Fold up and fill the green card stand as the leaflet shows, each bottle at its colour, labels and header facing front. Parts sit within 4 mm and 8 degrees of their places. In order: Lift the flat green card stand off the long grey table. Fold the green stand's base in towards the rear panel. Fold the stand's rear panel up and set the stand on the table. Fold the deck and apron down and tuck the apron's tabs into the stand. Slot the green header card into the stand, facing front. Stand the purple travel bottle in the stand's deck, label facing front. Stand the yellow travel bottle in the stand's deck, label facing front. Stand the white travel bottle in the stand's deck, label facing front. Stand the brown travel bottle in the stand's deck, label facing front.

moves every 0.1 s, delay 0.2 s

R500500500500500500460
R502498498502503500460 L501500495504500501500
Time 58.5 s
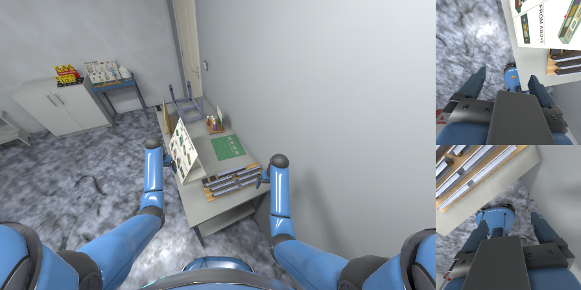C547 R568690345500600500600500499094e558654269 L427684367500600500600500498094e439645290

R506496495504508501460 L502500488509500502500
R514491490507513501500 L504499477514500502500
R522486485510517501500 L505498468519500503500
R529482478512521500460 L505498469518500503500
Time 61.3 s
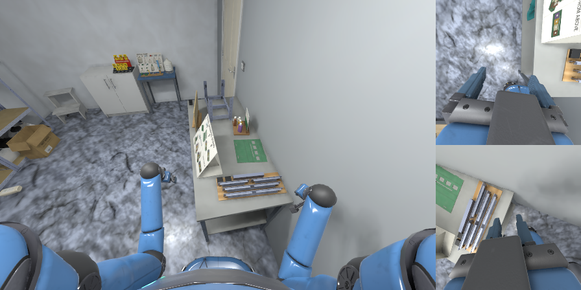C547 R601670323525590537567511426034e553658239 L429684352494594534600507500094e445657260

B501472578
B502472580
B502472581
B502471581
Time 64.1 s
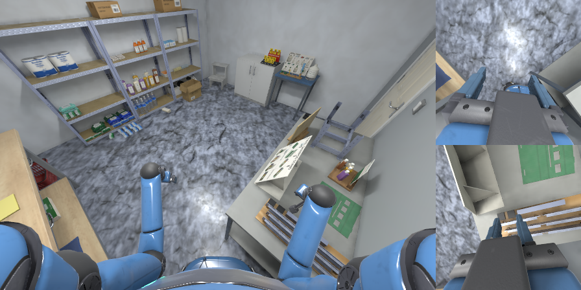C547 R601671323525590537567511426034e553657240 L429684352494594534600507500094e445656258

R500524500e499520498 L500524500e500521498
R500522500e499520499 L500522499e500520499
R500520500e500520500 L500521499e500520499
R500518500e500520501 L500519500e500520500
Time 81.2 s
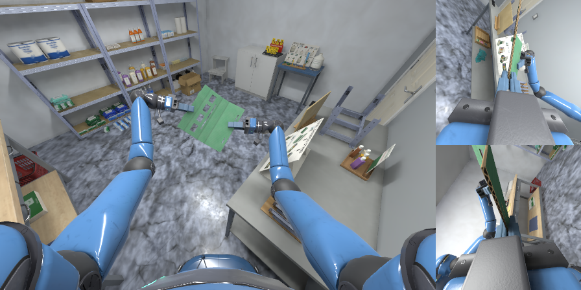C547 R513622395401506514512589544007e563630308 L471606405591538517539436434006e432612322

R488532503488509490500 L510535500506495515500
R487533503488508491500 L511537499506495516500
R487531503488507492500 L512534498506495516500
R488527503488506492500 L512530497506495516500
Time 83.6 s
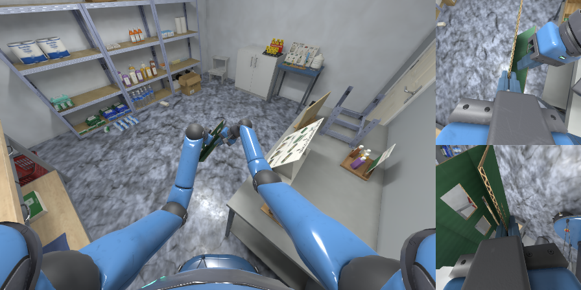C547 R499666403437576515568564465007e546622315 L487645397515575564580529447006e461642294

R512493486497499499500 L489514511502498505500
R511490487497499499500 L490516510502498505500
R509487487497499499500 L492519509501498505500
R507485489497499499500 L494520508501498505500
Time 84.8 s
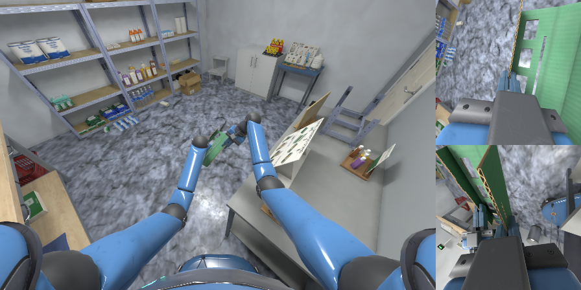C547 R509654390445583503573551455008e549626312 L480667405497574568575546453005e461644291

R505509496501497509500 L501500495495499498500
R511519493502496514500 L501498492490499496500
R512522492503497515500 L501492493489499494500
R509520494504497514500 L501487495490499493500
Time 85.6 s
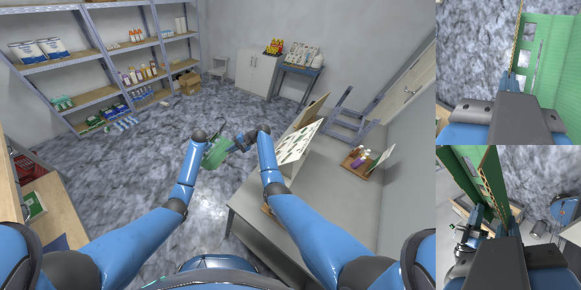C547 R514664387426567501562569462007e556632306 L481666401502585552580530448002e460640296

R498510500502499506500 L505490496496499496500
hold
hold
hold
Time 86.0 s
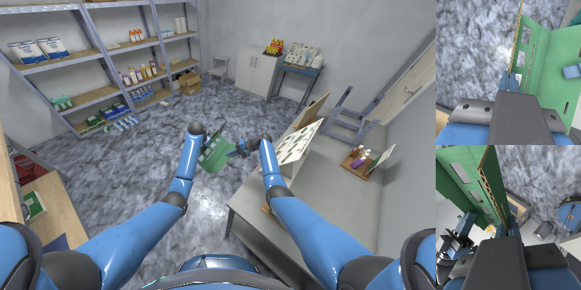C547 R514671386418557503553578466013e558633305 L483660399508589545583519447002e460637300

hold
R503498500 L500499500
R514490499
R526482499
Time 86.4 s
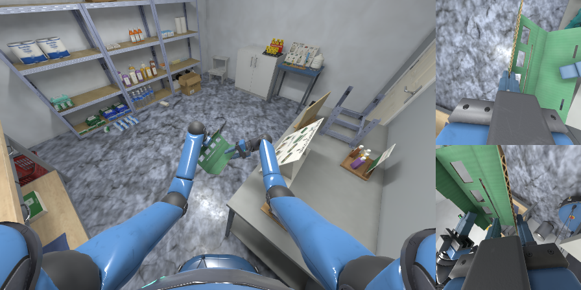C547 R514671386418557503552578466036e558633305 L483660399509589545583518447002e461637300

R529480499
R525482499
R515490499
hold
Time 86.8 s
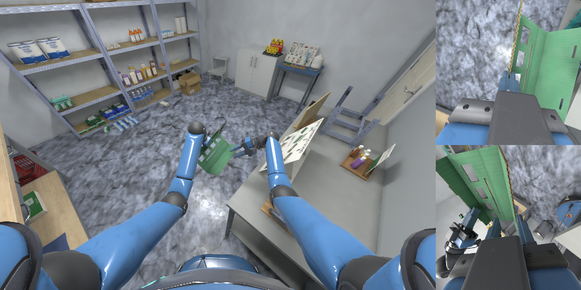C547 R523665386418557503552578466036e562633305 L483660399509589545583518447002e460637300

hold
hold
hold
R500499499
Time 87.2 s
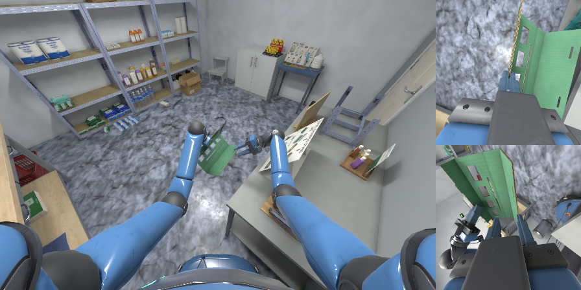C547 R527662386418557503552578466036e564632305 L483660399509589545583518447002e460637300

hold
R499498500501499500494 L500499500500501499500
R496490502504498502500 L498494501501504498500
R493480504507497505500 L495488501502507498500
R490472506511496508500 L493483501503510497500
R488467506513495509500 L492480502503513496500
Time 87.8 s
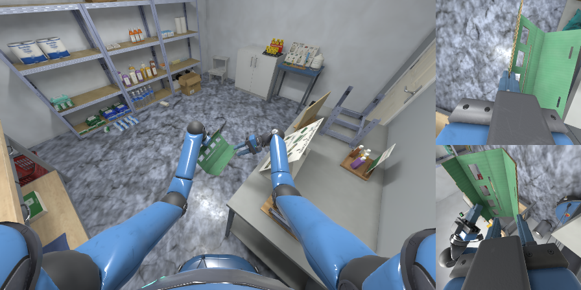C547 R526661386417555503552580469036e564632305 L483659399511589545582518445002e460637301

R487465506516494509500 L491477502503516495500
R487465506518493509500 L490474503504517494500
R488467505520491508500 L489472503504518494500
R489468503521490507500 L488471502504519494500
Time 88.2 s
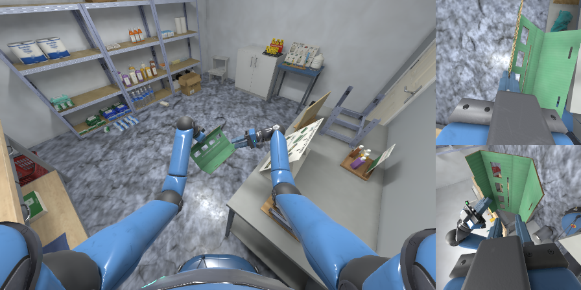C547 R521647389410544506543590490030e564631307 L479651400525586545571516431002e455636303

R491472502521489506500 L488471502504519494500
R493477500521489504500 L488471502504519494500
R495482499521489502500 L489472501504518494500
R497487498520489501500 L489473500504517495500
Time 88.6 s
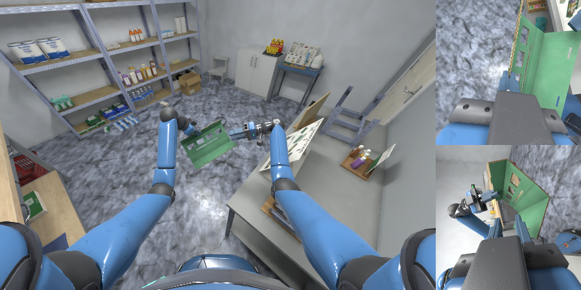C547 R517633391405532504532592524030e563628310 L474638401545580540550515415002e448632308

R500492497517490499500 L490475500504516495500
R502494496515491498500 L491478501504514495500
R502497496512492498500 L493482501503512496500
R502498497509494498500 L494486500502509497500
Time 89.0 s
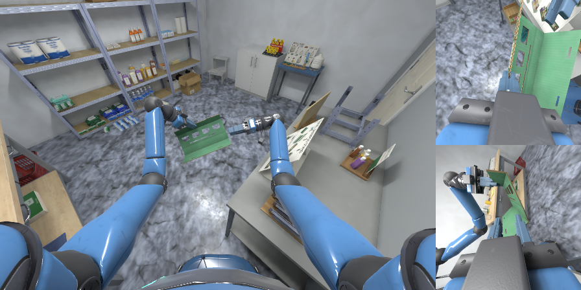C547 R515627390405530498524580555030e563624313 L470626402561573531527518405002e440624315

R501499498505496498500 L497492500
L499497500500501500500
hold
hold
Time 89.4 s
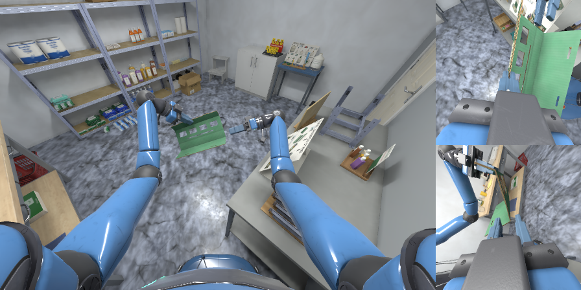C547 R516626389406534493521571568030e563622315 L467620402568569525515520403002e437619318

R490505500501500500500
R478510500
R474511499502500501500
R477510499502499501470
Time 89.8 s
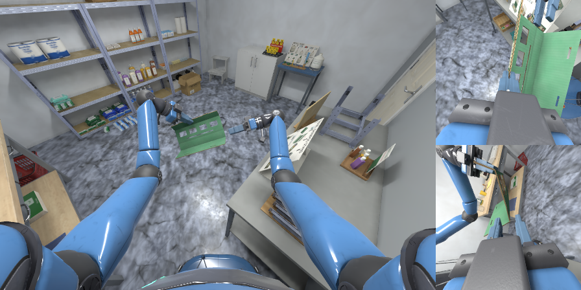C547 R514627389406534493521570568030e562622315 L467620402568570524514520403002e437619319

R487506500
hold
R501499500
hold
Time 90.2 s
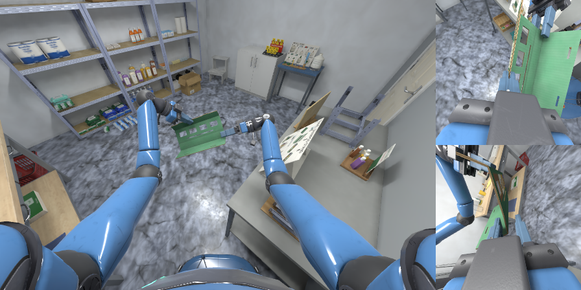C547 R505632389406533493519569570029e558623314 L467620402568570524514520403002e437619319

hold
R500499500499501500500
R500499500494503499500
R500499500488505499500
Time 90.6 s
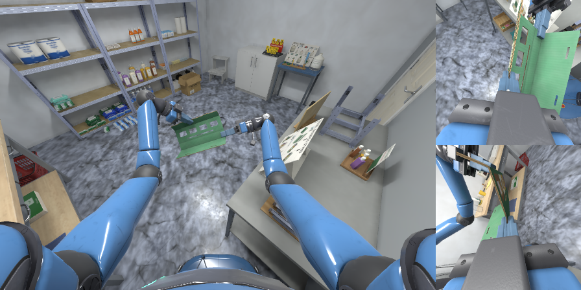C547 R505632389406533493519569570002e557623314 L467620402567570524515520403002e437619319

R500499500484506499500
R500498500481507499500
R500499501478509498500
R500499503476510498500
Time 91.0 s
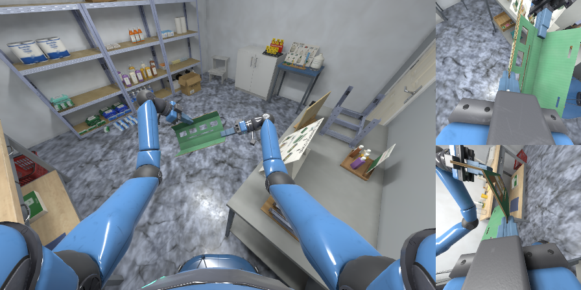C547 R505631389406534493523578558002e557623314 L467621402567570525515520403002e437619319

R500499505475510498500
R500499506475511497500
R500500507474511497500
R500500508474511498500 L500499498
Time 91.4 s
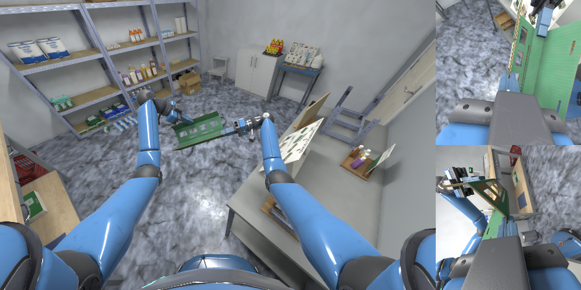C547 R504630389406533492530592526002e557622315 L467621402566570525516520403002e437619319

R500500508475511498500
R500499509476511498500
R500499510478510498500
R500499510479509498500
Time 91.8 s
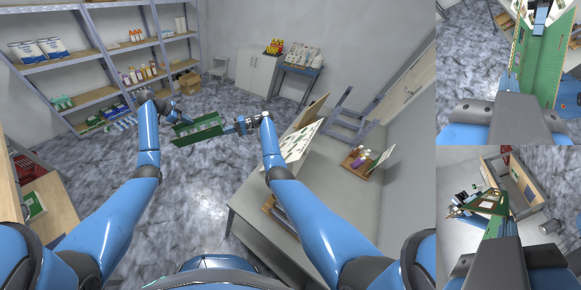C547 R504630392406533492534593487002e557619317 L467621402567570525516520403002e437619318

R500500510481508498500
R500500509483508498500
R500500508486507498500
R501500507489506498500
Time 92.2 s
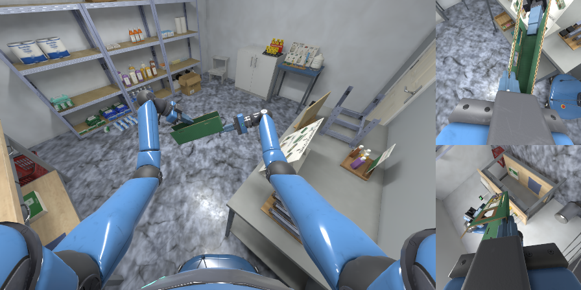C547 R504629396406533492533583455002e557614321 L467621402567570525516520403002e437619318

R501500505
hold
R501501502499502499500
R501501501
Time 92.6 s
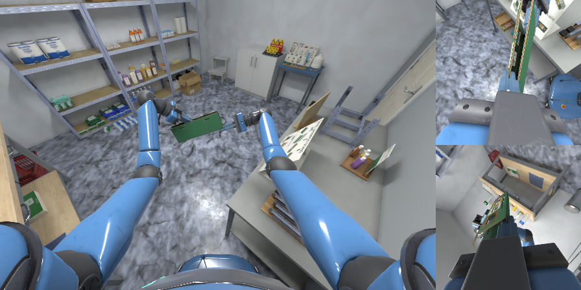C547 R503629398406533492531575441002e557611322 L467621402567570525516520403002e437619318

hold
hold
R502500498505500500500
R502500494510498500500
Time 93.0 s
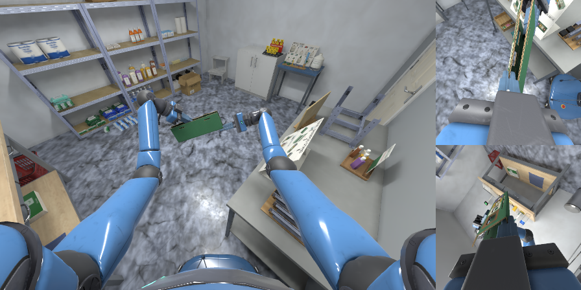C547 R503629398406533492531574441002e557611322 L467621402567570525515520403002e437619318

R502500491513497500500
R501500489515496501500
R501499488516495501500
R501498488517494501500
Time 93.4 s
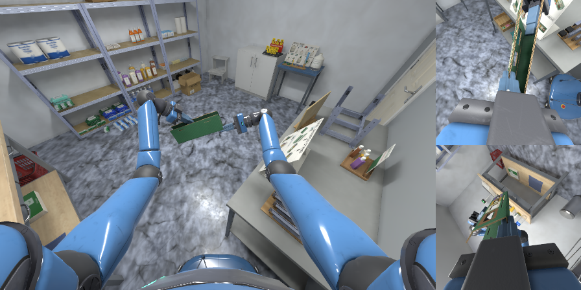C547 R504629395406534493533581452002e557615320 L467621402567570525515520403002e437619318

R501497489517494501500
R500497489516495501500
R500497491514495501500
R500497493511496501524
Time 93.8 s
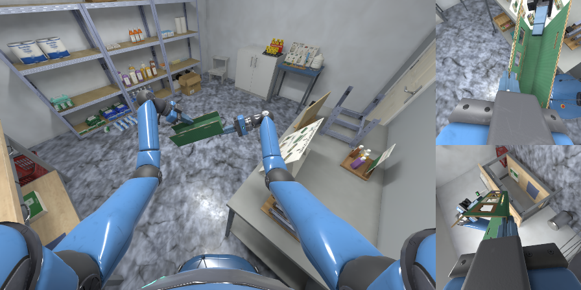C547 R504628390406534493534591476002e557622315 L467620402568570525515520403002e437619319

hold
R500499499502499500500
hold
hold
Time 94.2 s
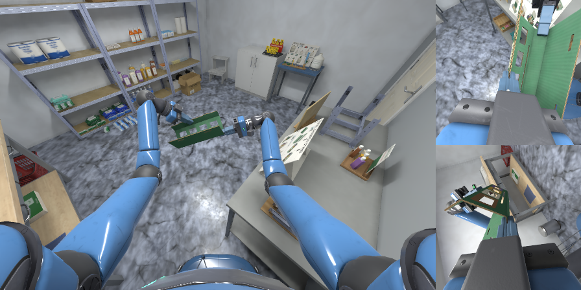C547 R504627387406534493534594493002e557624313 L467620402568569524515520403002e437619319

hold
hold
hold
R503499500
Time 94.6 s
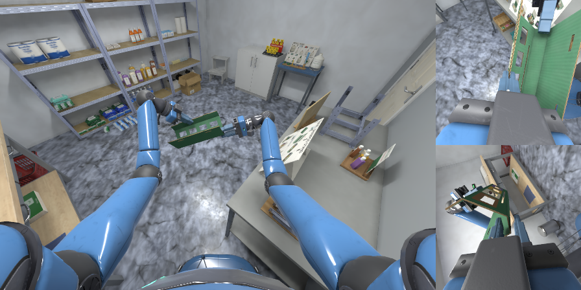C547 R504627387406534493534594494026e557624313 L467620402567570524514520403002e437619319

R516494501
R529489502
R533488502
R529489501
R517493500
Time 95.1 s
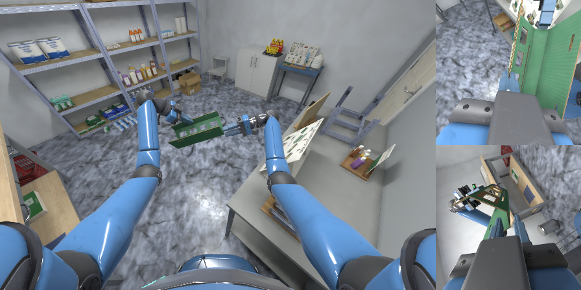C547 R510625388406534493534594494026e560623314 L467620402568570524514520403002e437619319

hold
hold
hold
hold
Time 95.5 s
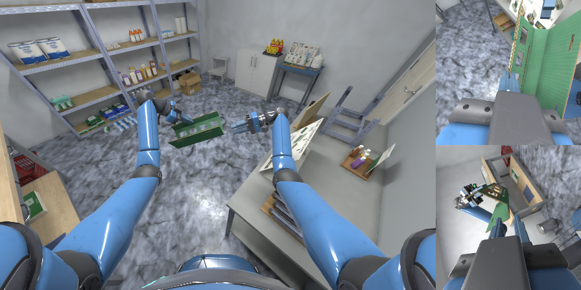C547 R518622388406534493534594494026e564621315 L467620402567570524514520403002e437619319

hold
R505492503500500500474 L505496489504498502500
R508484506 L510493477508497504500
R511477508 L515490467512496506500
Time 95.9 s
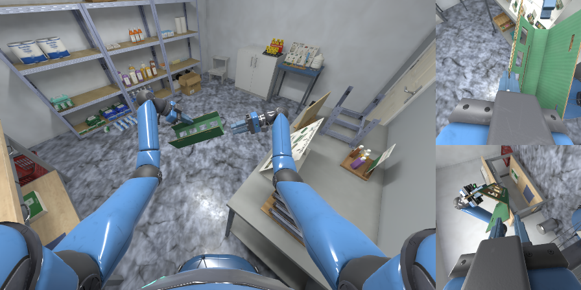C547 R518622388406534493534594494026e564621315 L467620402568570524514520403002e437619319

R514472509 L518487461514495507500
R515470510 L520486458515494507500
R515470511 L520486458515494507500
R514472511 L518486460514494507500
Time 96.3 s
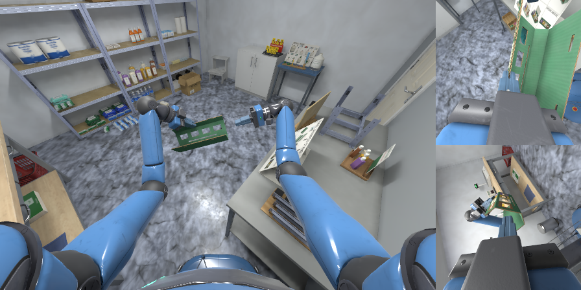C547 R523613392406534493534594494000e567614320 L473616389559570541519538409002e442632308

R512475509 L517487463513495507500
R509481507 L514490470511496505500
R507486505 L509493479508497503500
R504493503 L504496490
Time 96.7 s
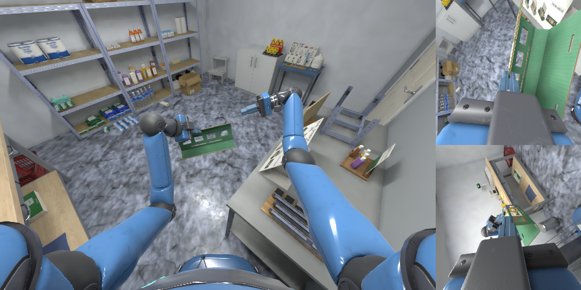C547 R529601397406534493534594494000e570602325 L481610371547564561521559422002e450642296

R501498501 L501499497501500501500
hold
hold
hold
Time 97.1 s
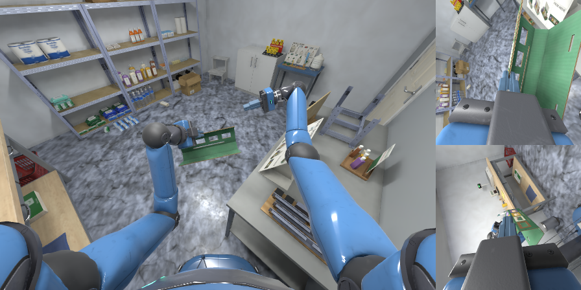C547 R531597398406534493534594494000e571598327 L483608366543561567521565427002e453644292

B500502498
B501505495
B502509491
B502512487
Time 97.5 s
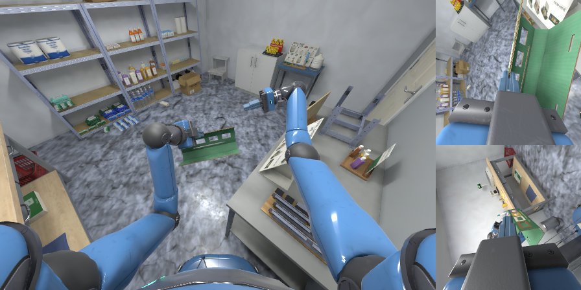C547 R531597398406534493534594494000e571598327 L483608366543561567521565427002e453645291

B503515483
B504519479
B505522475
B505525472
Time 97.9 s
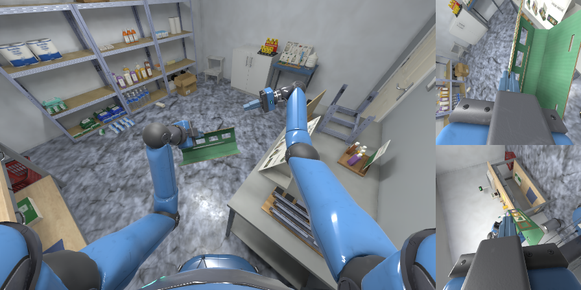C547 R531597398406534493534594494000e571598327 L483609366543561567521565427002e453644291

B505528469
B506531465
B508534461
B509538458
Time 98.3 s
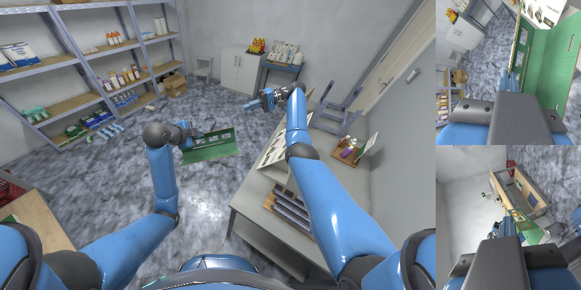C547 R531597398406534493534594494000e571598327 L483608366543561567521565427002e453644291

L500500501 B509541455
B509543452
B510545449
B511548446
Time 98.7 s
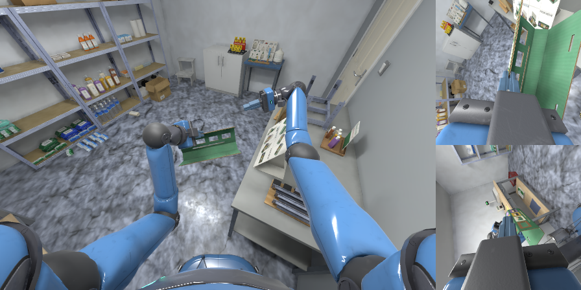C547 R531597398406534493534594494000e571598327 L483608366543561567521565427002e453644292

B512551442
B512553440
R499500501 B513556438
B514558436
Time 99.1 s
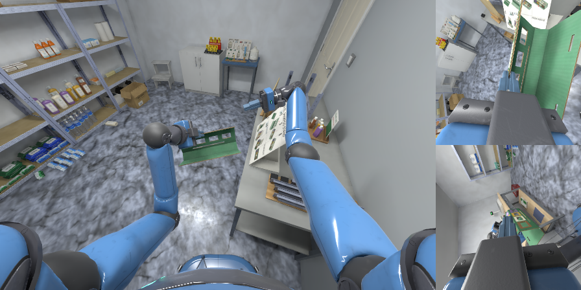C547 R531597398406534493534594494000e571598327 L483608366543561567521565427002e453644292

B515560433
B515561430
B516563428
B516565427
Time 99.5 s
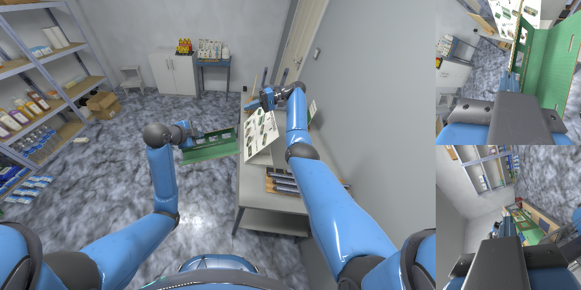C547 R531597398406534493534594494000e572598327 L483608366543561567521565427002e453644292

B516566426
B517567424
B517569422
B517570421
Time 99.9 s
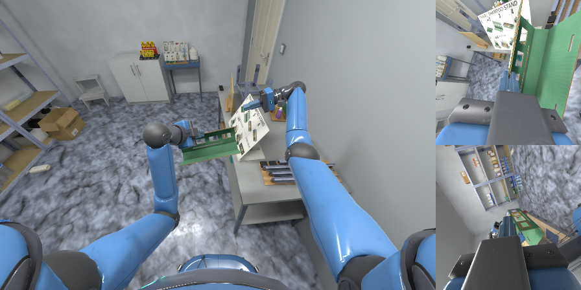C547 R531597398406534493534594494000e571598327 L483608366543561567521565427002e453644292

B518570421
B519571420
B518572419
B518572418
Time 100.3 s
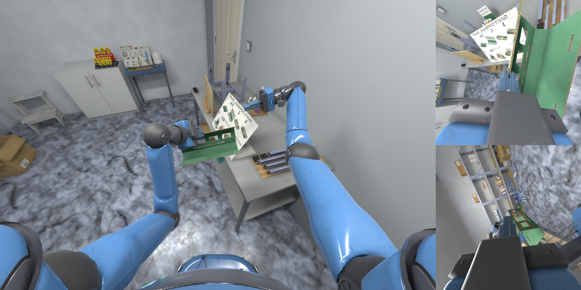C547 R531597398406534493534594494000e572598327 L483608366543561567521565427002e453644292

B519572418
B519573418
B518573418
B518572418
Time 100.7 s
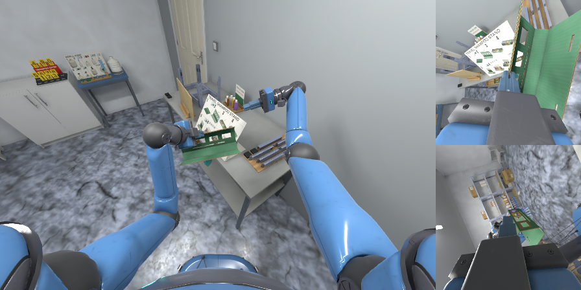C547 R531597398406534493534594494000e572598327 L483608366543561567521565427002e453644292

B519572419
B518571419
B518570420
B518570421
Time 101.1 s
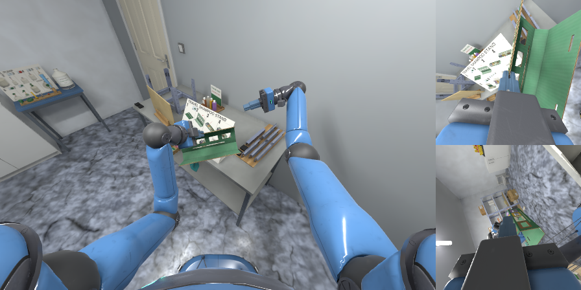C547 R531597398406534493534594494000e572598327 L483608366543561567521565427002e453644292

B517569423
B516568424
B516566425
B517565426
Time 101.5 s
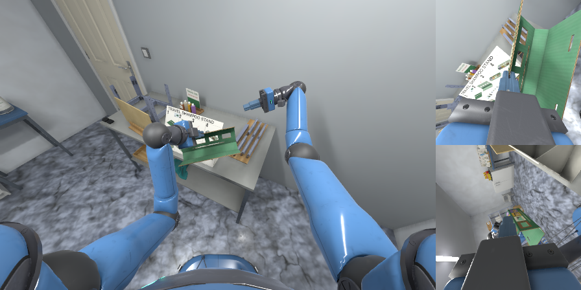C547 R531597398406534493534594494000e572598327 L483608366543561567521565427002e453644292

B516563429
B515562431
B514560432
B514558434
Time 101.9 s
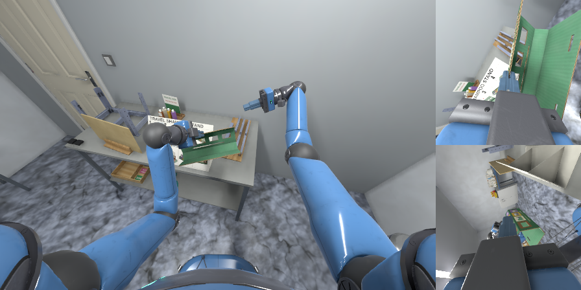C547 R531597398406534493534594494000e572598327 L483608366543561567521565427002e453644292

B513556437
B512554440
B512551443
B511549445
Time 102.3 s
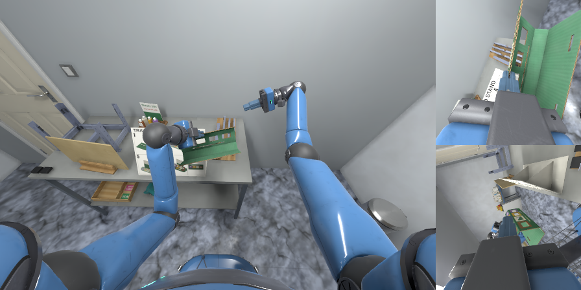C547 R531597398406534493534594494000e572598327 L483608366543561567521565427002e453644292

B511546448
B510543451
B509541454
B508538457
